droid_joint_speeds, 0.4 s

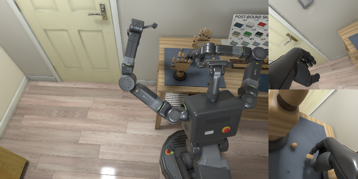R joints 131 35 -90 110 -99 71 -143, 565 -59 828, 7 -14 -99, 78 63 -4, 0, tips 22 36 124, 21 64 127, 6 34 79, -8 29 77, -19 31 78. L joints 150 48 -70 70 83 -109 21, 567 353 1101, 0 0 -100, -100 0 0, 29, tips 15 -25 124, 21 -69 125, 4 -69 125, -12 -70 122, -28 -72 109. Torso joints 63. Base. Camera -347 490 1917, 56 -6 -83, -16 -99 -4

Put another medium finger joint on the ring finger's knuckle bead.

[0.13, -0.10, -0.14, 0.21, -0.42, 0.12, -0.16, 1.00, 0.000, 0.000, 0.000, 0.000, 0.000, 0.000, 0.000, 0.000, 0.000, 0.000, 0.000, 0.000, 0.000, 0.000, 0.000, 0.00, 0.00, 0.00, 0.00, 0.00, 0.00, 0.00, 0.70, 0.000, 0.000, 0.000, 0.000, 0.000, 0.000, 0.000, 0.000, 0.000, 0.000, 0.000, 0.000, 0.000, 0.000, 0.000, 0.000, 0.000, 0.000, 0.000]
